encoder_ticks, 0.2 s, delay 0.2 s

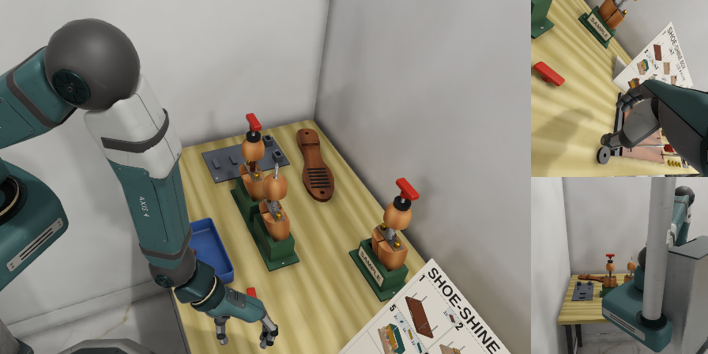R joints 76 48 129 -37 -20, 168 -438 867, -18 -12 -98, 49 -87 2, 59, tips 15 10 124, 21 84 126, 4 84 125. Torso joints 743. Base. Camera -188 -633 1687, 65 31 -69, 46 -89 4
2918,2596,3519,1625,1823,59,15,10,124,21,84,126,4,84,125,743,0,0,2048

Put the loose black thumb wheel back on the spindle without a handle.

3031,2690,3466,1578,1750,59,15,10,124,21,84,126,4,84,125,743,0,0,2048
